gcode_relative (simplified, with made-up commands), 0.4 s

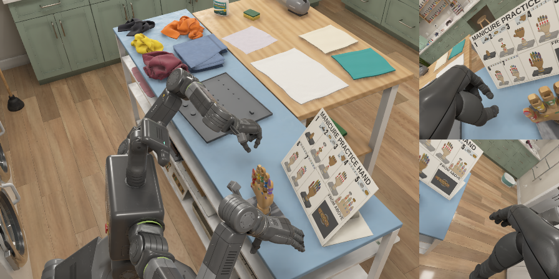R 412 -400 322, 0 0 -100, 100 0 0, 96, tips 15 -12 123, 21 106 124, 4 106 125, -13 107 122, -28 104 102. L 485 20 272, 11 1 -99, -94 -33 -11, 5, tips 15 -33 125, 16 -61 125, 7 -43 72, -10 -40 65, -22 -39 59. Base. Camera 146 -986 1296, 14 72 -68, 97 -24 -5

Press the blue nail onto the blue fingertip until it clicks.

T1 G91 G1 X0.2 Y-0.4 Z-0.2
T2 G91 G1 X-10.6 Y92.5 Z-24.9 A0.0 B0.0 C0.0 S4.6
T2 M100 (middle) 0.0 0.0 1.2
T2 M100 (ring) 0.0 0.2 1.0
